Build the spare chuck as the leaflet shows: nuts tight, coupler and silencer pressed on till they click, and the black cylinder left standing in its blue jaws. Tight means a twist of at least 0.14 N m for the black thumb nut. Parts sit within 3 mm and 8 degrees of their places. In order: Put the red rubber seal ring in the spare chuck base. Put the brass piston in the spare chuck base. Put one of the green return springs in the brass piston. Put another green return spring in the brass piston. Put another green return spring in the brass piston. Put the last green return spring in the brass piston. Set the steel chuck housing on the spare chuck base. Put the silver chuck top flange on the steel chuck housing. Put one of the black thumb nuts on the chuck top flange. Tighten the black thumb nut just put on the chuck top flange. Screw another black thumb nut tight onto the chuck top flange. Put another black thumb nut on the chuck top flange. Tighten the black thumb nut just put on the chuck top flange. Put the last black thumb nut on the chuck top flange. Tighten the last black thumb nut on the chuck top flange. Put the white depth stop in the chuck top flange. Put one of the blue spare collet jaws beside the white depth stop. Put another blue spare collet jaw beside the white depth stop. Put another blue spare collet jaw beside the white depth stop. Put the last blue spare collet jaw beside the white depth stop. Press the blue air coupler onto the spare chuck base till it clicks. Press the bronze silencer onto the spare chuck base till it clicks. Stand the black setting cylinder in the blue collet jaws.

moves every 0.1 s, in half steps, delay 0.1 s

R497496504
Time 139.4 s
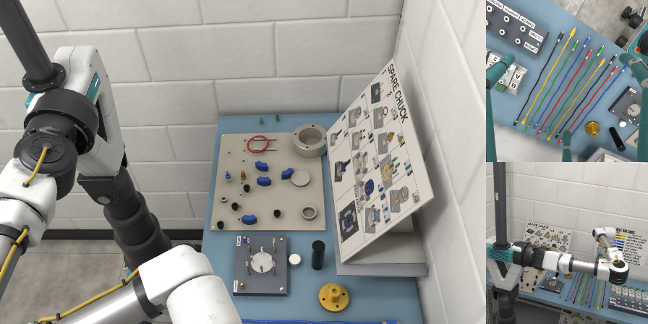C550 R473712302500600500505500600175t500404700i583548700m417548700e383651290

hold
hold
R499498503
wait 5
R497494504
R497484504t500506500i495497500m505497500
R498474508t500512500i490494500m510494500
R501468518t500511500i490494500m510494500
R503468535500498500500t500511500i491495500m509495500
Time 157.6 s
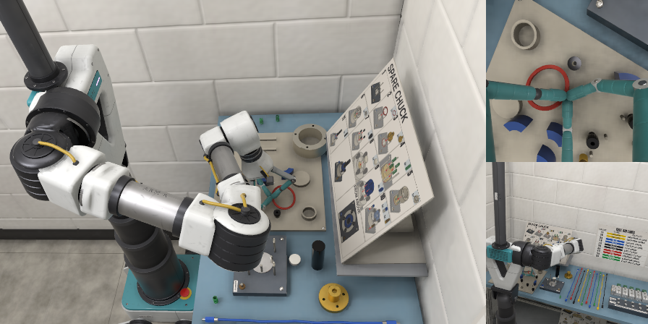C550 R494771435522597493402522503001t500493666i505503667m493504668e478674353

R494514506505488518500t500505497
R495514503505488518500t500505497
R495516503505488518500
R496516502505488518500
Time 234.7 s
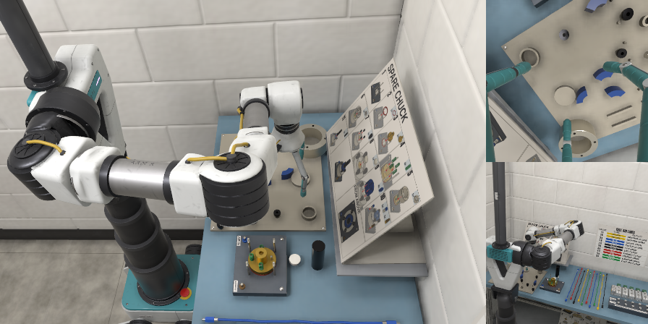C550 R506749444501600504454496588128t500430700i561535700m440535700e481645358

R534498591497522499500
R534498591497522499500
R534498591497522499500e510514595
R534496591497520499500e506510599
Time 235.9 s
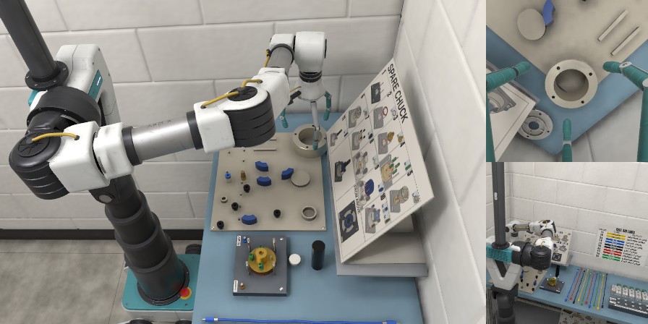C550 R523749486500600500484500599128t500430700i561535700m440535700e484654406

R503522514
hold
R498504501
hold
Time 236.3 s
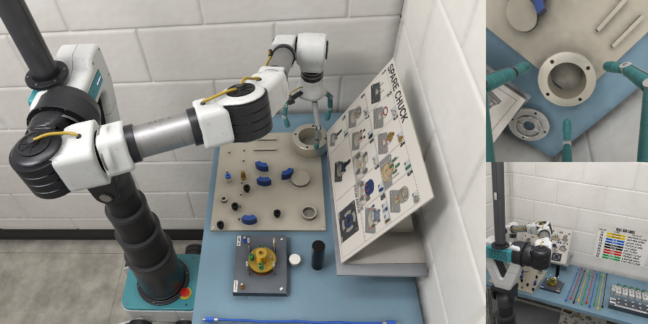C550 R525753489500600501485499599128t500430700i561535700m440535700e483656410

hold
hold
hold
R497498499
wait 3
R497508499
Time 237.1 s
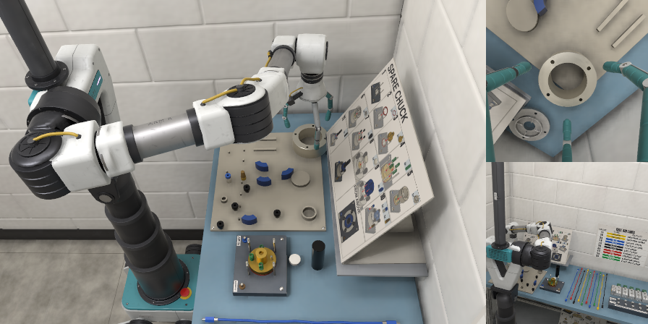C550 R525754489500600501485499599128t500430700i561535700m440535700e483656410

R496520500
R496536502
R496546502
R496544502
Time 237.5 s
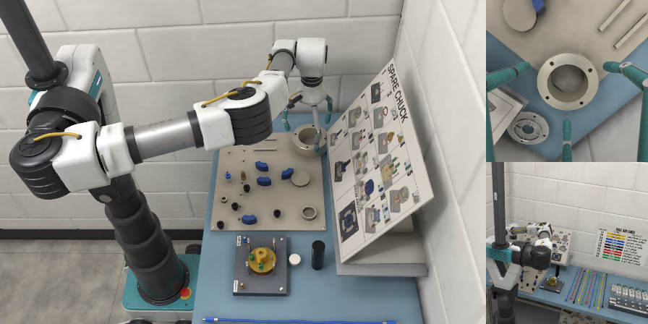C550 R525756489500600501485499599128t500430700i561535700m440535700e483658410

R496534502
R498520501
R498508501
hold
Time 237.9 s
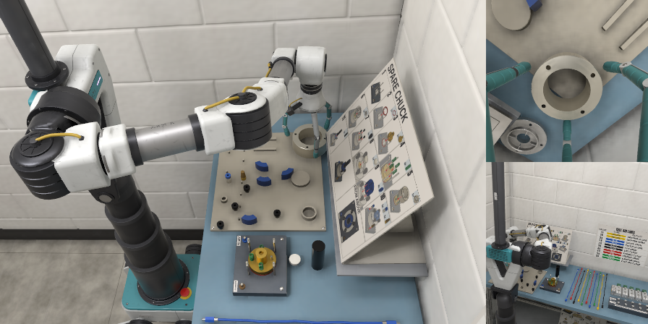C550 R524763489500600501485499599128t500430700i561535700m440535700e482663411

hold
Rt500502500i499500500m501499500
Rt500504500i497499500m503498500
hold
Rt500504500i497498500m503498500
Rt500504500i497498500m503498500
Rt500504500m503498500
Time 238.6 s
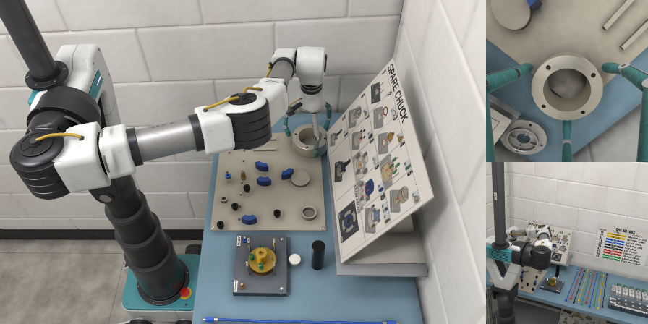C550 R525763489500600501485499599120t500434700i558534700m443533700e482663411

Rt500504500i497498500m503498500
Rt500504500i497498500m503498500
Rt500504500i497498500m503498500
Rt500504500i497498500m504498500
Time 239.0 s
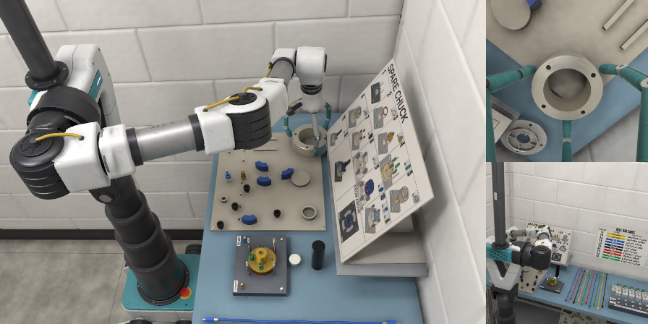C550 R525763489500600501485499599110t500440700i554531700m447531700e482663411

Rt500499500i497498500
Ri496498500m499500500
Rt500508500i492495500m508495500
Rt500525498i472484497m529484497
Rt500539494i454473490m548473490
Rt500542492i448470487m552470487
R496496502t500541493i448469487
R496484502m552469487
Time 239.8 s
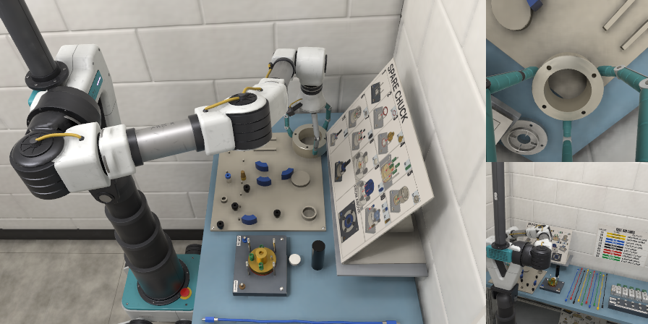C550 R525763489500600501485499599103t500444699i550530700m450530700e482663411

R496470502e501478506
R495456503e501470502
R490442503
R479448503i449469487m551469487
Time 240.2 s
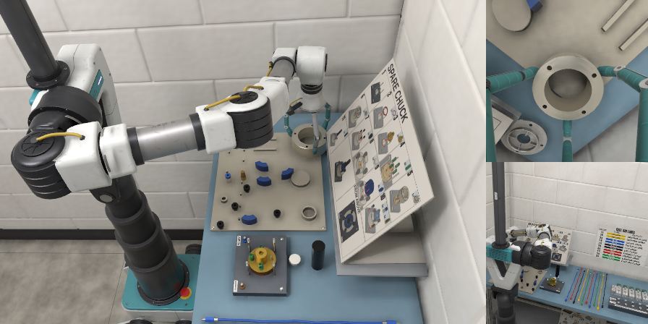C550 R524762489500600501485499599103t500444699i550530700m450530700e482661411

R462454500
R448468501
R439478501498500501500
R448492501
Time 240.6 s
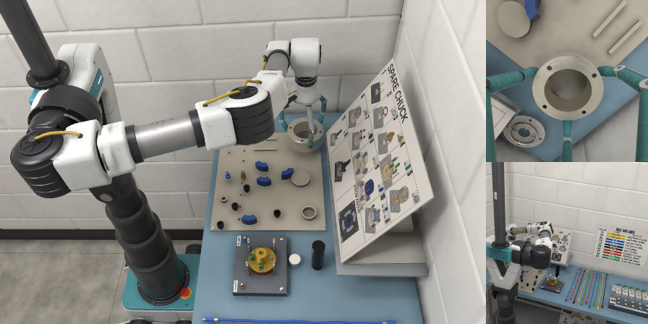C550 R520756490500600500485500599103t500444699i550530700m450530700e483656408

R464502501
R480512502e499506503
R489516501e498508505
R493510499
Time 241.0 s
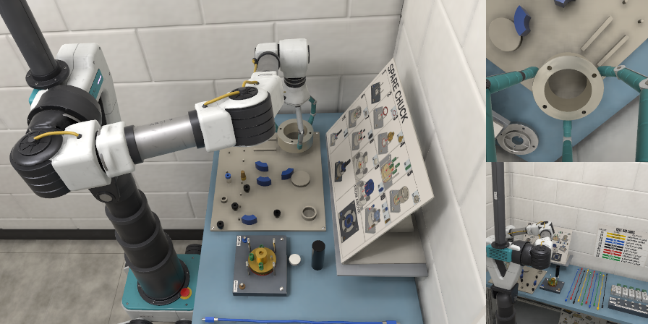C550 R513757490500600500485500599103t500444699i550530700m450530700e483656407

hold
hold
hold
hold
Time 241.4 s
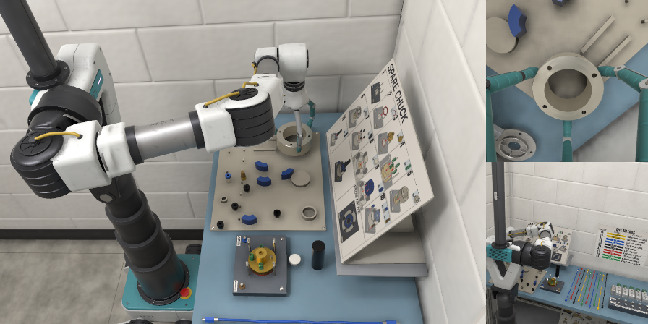C550 R513761490500600500485500599103t500444699i550530700m450530700e483657408

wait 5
R497492499
R497496499
R497498499
R496498500
R495498498
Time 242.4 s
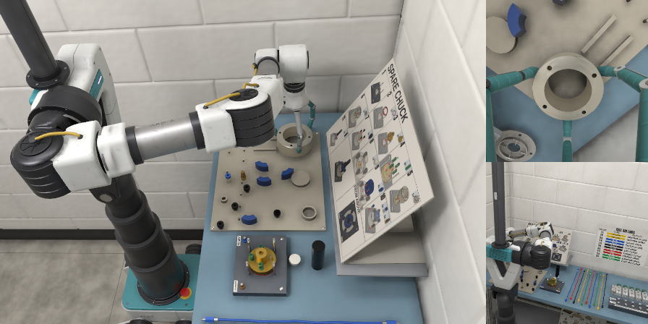C550 R513762490500600500485500599103t500444699i550530700m450530700e483658408

R495498498
hold
R497486499
R497486499
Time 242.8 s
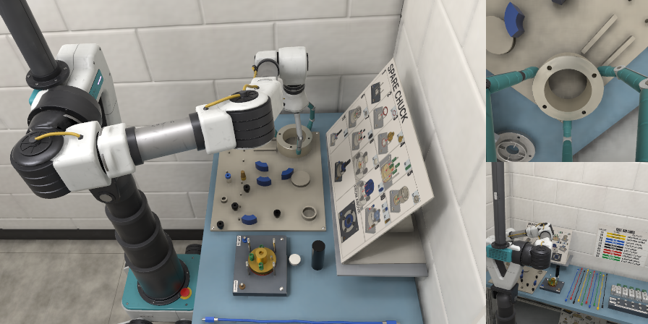C550 R512763490500600500485500599103t500444699i550530700m450530700e483659408

hold
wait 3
R497498499t500532495i459475492m542475492
R497496499t500512499i484490499m516490499
Rt500499500i500501500m499500500
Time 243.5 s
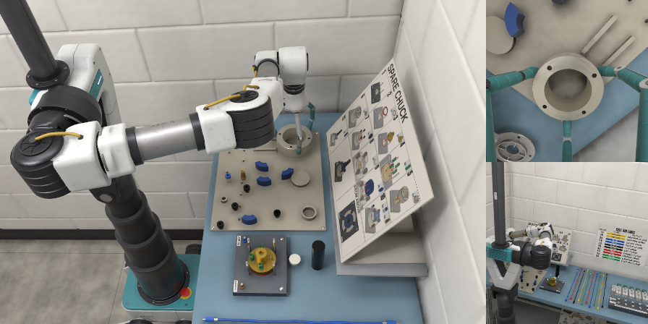C550 R512763490500600500485500599103t500444699i550530700m450530700e483659408

Ri501501500m499501500
Rt500499500i501501500m499501500
Rt500499500i501501500m499501500
Rt500495500i503501500m497502500
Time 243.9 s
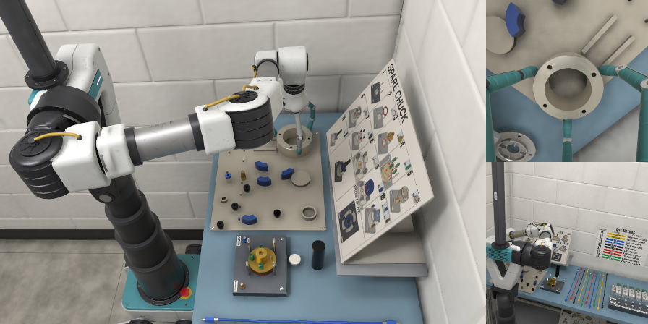C550 R513763490500600500485500599108t500442699i553532700m447531700e483659408

Rt500494500i503501500m497501500
Rt500497501i502500500m498500500
Ri499499500m501499500
Rm501499500
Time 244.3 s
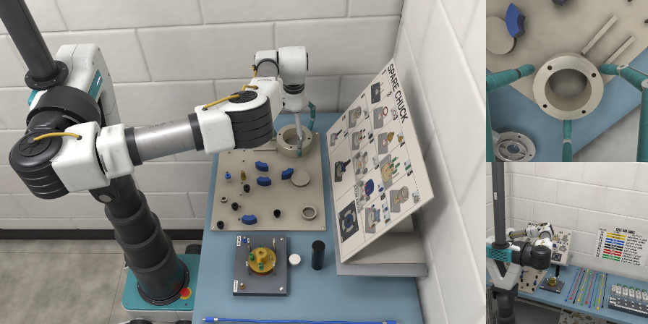C550 R512763490500600500485500599115t500436699i555533700m445533700e483659408

Ri499499500
R498496501
R498488501
R498476501
R498462501
R496452502
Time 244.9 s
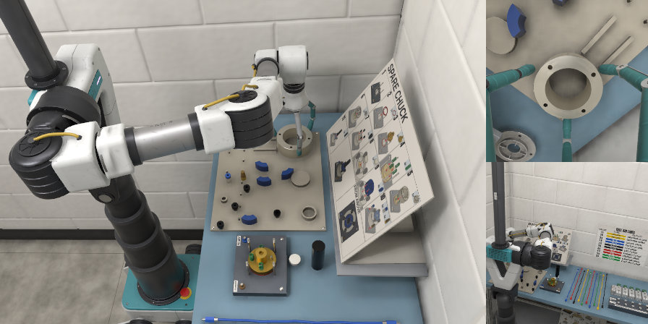C550 R512761490500600500485500599114t500437700i555532700m445532700e483658408

R496454502
R496462502
R498476501
hold
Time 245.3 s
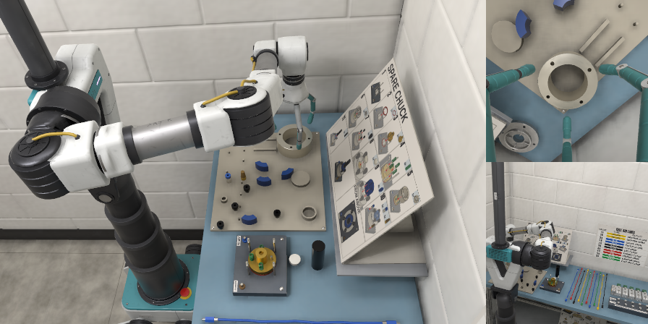C550 R512754490500600500485500599114t500437700i555532700m445532700e483654406

hold
hold
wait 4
R497500504
hold
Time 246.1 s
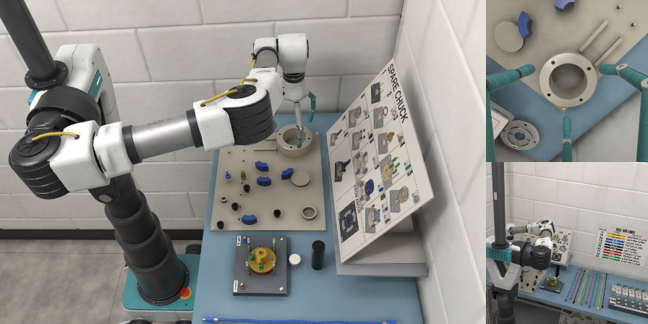C550 R512753490500600500485500599114t500437700i555532700m445532700e483654406

hold
R498498501
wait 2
Rt500506502i498499501m502498501
Rt500538507i490495506m509494506
Rt500573506i465484512m533480512
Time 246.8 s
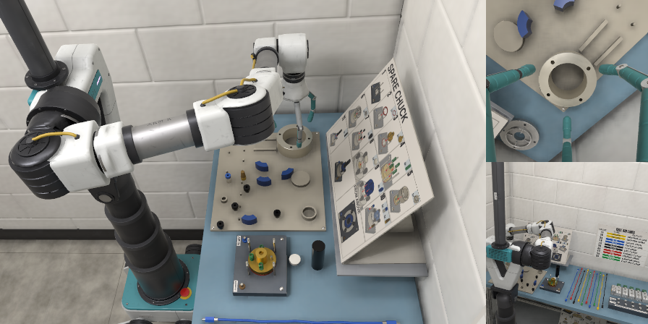C550 R512753490500600500485500599113t500437700i554532700m445532700e483654406

Rt500598490i453479511m544474511
Rt500599465i460483506m537478506
Rt500563467i479491501
Rt500523484m506496500
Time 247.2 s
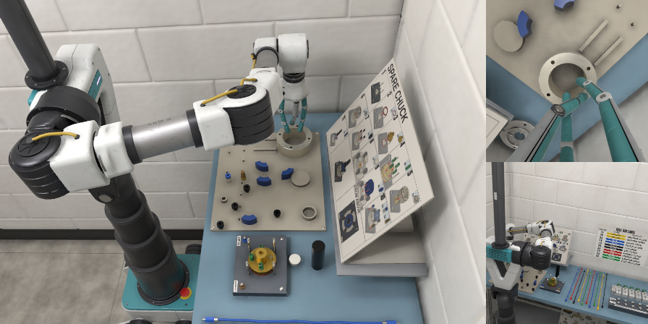C550 R512753490500600500485500599043t500552693i510513714m487507714e483654406

Rt500506495i492495499m508495499
Rt500502498i493496499
R498492501i495497499m505498499
R498476501i496497499m504500499
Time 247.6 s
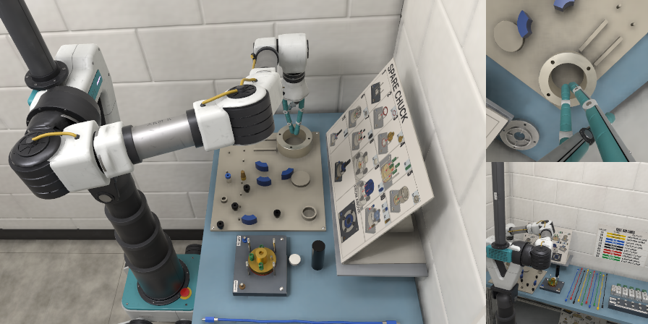C550 R512753490500600500485500599048t500579673i500508714m496499713e483654406

R504462503501502497500i497497499
R513454502500506496500e497472499
R527460504500512491500e496472505
R546474505499520485500e494480515
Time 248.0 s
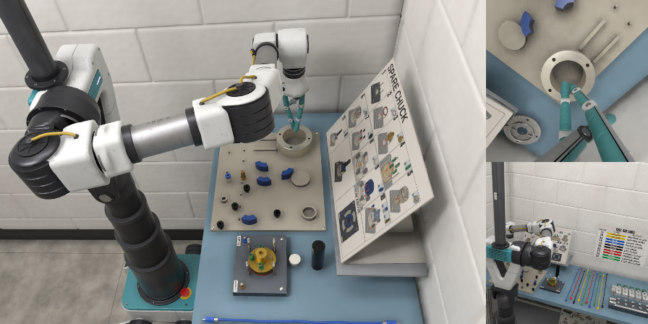C550 R513748490501600500486500599048t500579673i498508713m499497712e483651406

R564486509501530477500e493484517
R576494511502540467500
R585496510508550459500
R587500509510554456500
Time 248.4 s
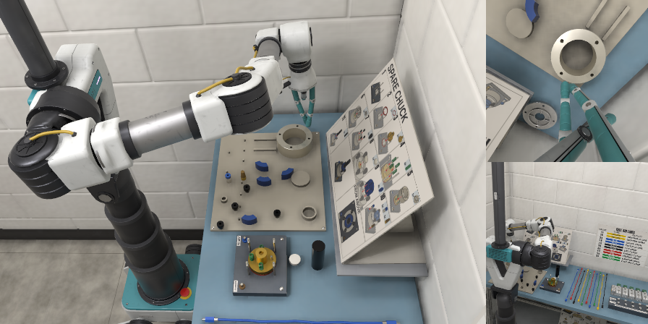C550 R522745491510600499498501600048t500579673i498508713m499497712e482648409

R587500509514554454500
R585500510516550455500
R579500512517544461500e499534514
R569502510517534468500e500544512
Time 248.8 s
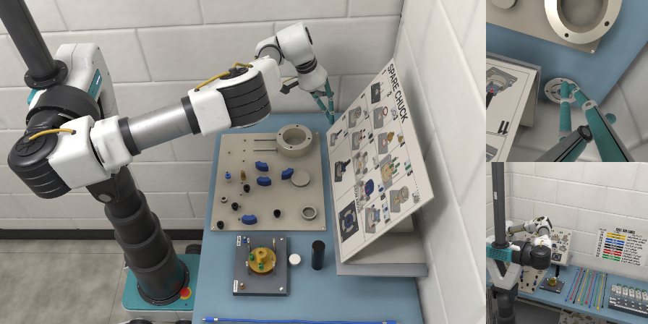C550 R541745492536593497531490594048t500579673i498508713m499497712e481648412

R556514506513526474500e500546512
R548532504510518481500e499562510
R536546503508514485500e497572511
R525550500e496568509
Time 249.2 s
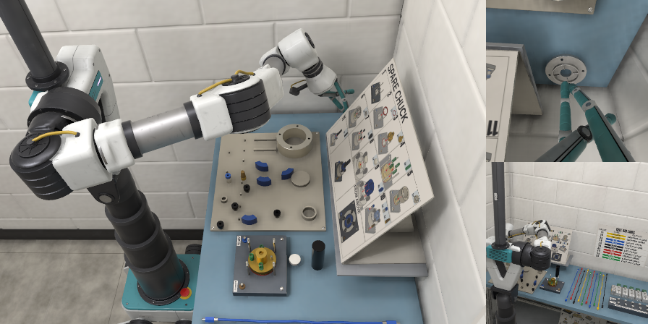C550 R553747493550586497545477586048t500579673i498508713m499497712e481656415

R513540500
R506520499
hold
R498502501
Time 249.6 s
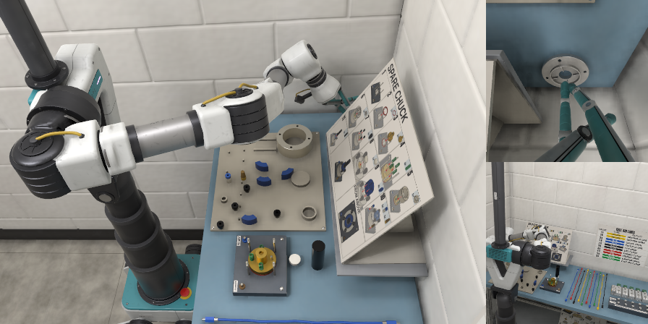C550 R556754493553585497547473584048t500579673i498508713m499497712e481664416

hold
hold
R503506501
R509518500
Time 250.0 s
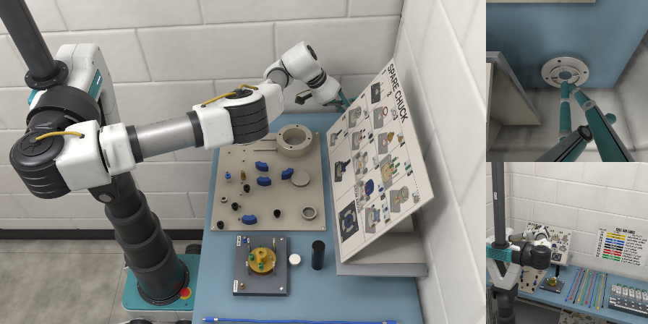C550 R557755493553584497547473584048t500579673i498508713m499497712e481665416

R516532500
R523540501e486548517
R525544500e484560516
R523544501500498500500
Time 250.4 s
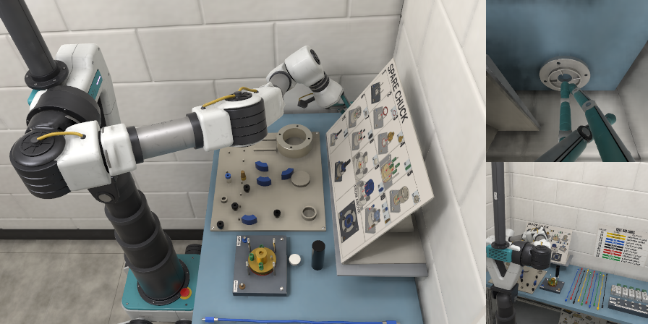C550 R559759493553585497547473584048t500579673i498508713m499497712e480669418

R516540500
R509530500
R502518499
R498508501
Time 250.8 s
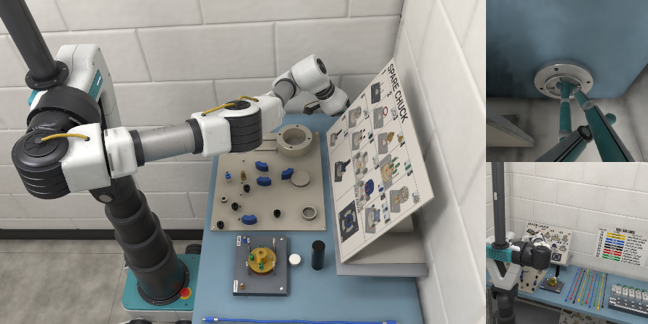C550 R563766493553585497547474585048t500579673i498508713m499497712e477677421

R489504508
R479502516m503503500
R465502528501500502500m504503500
R456500536
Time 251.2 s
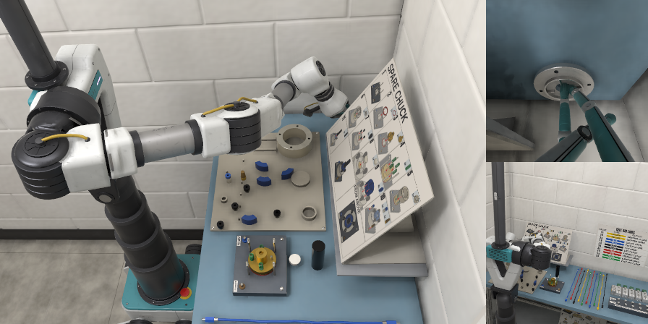C550 R562767494553584497546473585049t500579673i496508713m497497713e477678421

R450500538m504502499
R452500537i500496500
R460500531
R469498523m503502500
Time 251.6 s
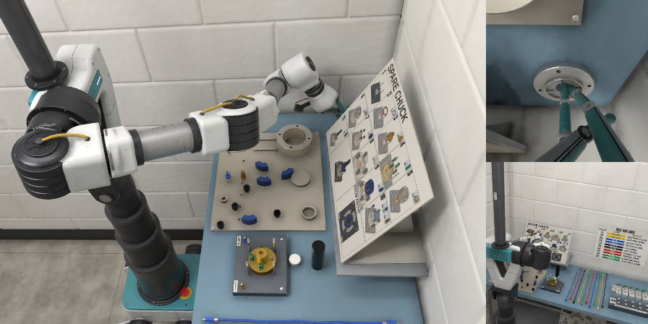C550 R556767499553585498547473584049t500579673i496508713m497497713e476678424

R483490511i500495499e496508502
R496484502i501495499e500508496
R504482495i500497500m503502500e501508493
Re500504496
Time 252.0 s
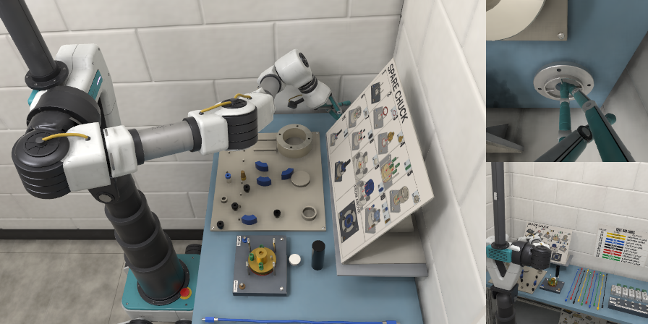C550 R551767503553585498547473584048t500579673i497508713m498496713e475679424

hold
Ri498498499
R497498499i499499500
Ri498498499
R495490498
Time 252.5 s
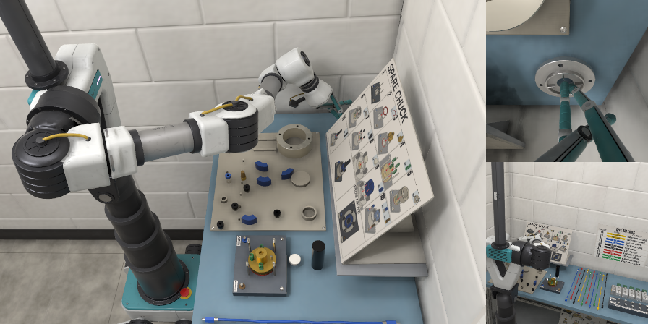C550 R552765502553585498547474584048t500579673i499509713m500497713e475679424

R490478499i499498499
R477460492i498497499
R461446483501500502500
R437440468501500506500e533456434
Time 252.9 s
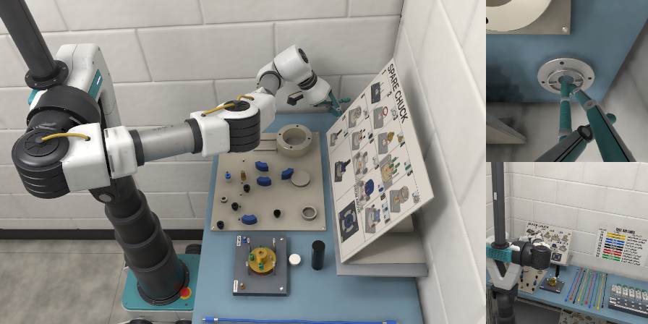C550 R550762501553585498547473584048t500579673i498508713m500497713e476678422

R418442454501502511500e533454423
R402446442501502515500e531456415
R395450437501504518500
R392450436500504521500
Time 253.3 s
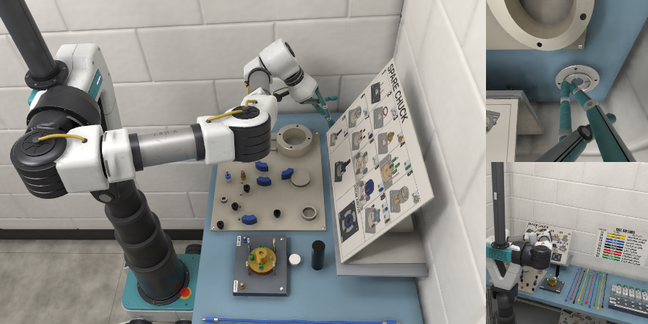C550 R537753494548588499548475584048t500579673i498508713m500497713e482670409

R392452436501504522500
R392452436500502525500
R394454435501502527500e508476427
R393454438501504527500e506472431
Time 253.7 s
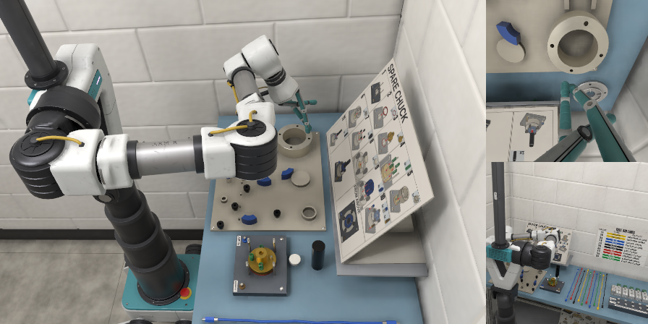C550 R518745483537593499552480583048t500579673i498508713m500497713e485666395

R393454438501504527500e503474435
R393454438501504527500e500480434
R393454438499504528500e498486433
R393454438500504525500
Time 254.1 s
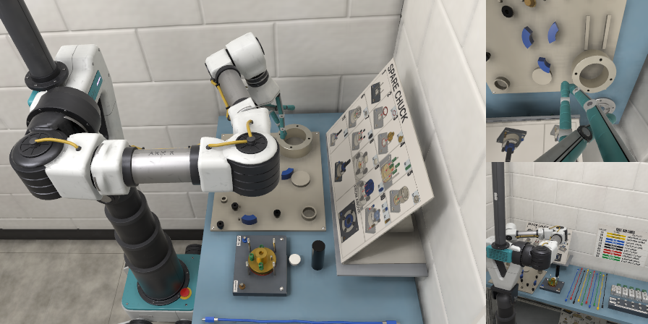C550 R500737472524597500556486582048t500579673i498508713m500497713e486661382

R393454438500504525500
R392454440499504523500
R394454439498502522500
R399458444499502519500
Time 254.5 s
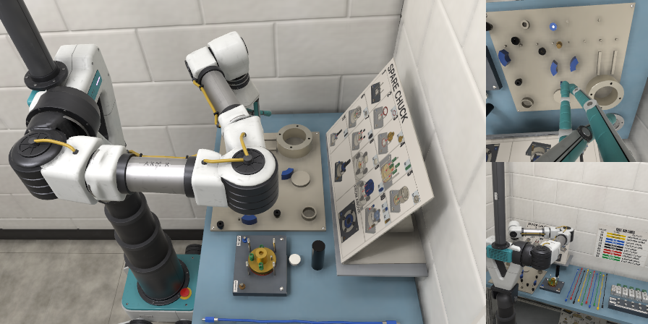C550 R481730461511599501559493580048t500579673i498508713m500496713e485659371

R408462448498502517500
R424470457499502514500
R443476470
R464484483
